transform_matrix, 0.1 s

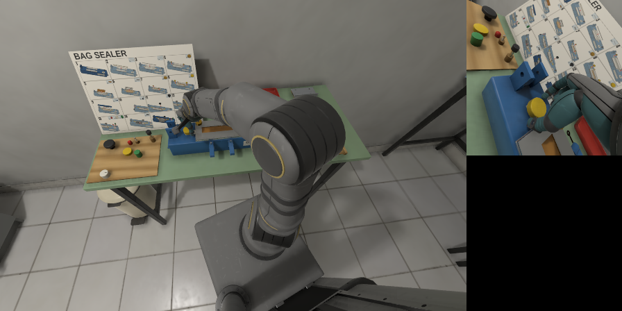R 474 93 872, 1 1 -100, 98 21 1, 27, tips 12 12 104, 12 67 105, 5 37 59. Base. Head -25 57. Camera 3 129 1374, 49 -23 -84, -42 -91 0
matrix: -0.211 0.977 0.009 0.474 0.977 0.211 0.012 0.093 0.010 0.011 -1.000 0.872; gripper: 0.027; thumb: 0.012 0.012 0.104; index: 0.012 0.067 0.105; middle: 0.005 0.037 0.059
base: 0.000 0.000 0.000
head: -0.436 0.996

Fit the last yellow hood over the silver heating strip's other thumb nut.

gripper: 0.028; middle: 0.005 0.037 0.062
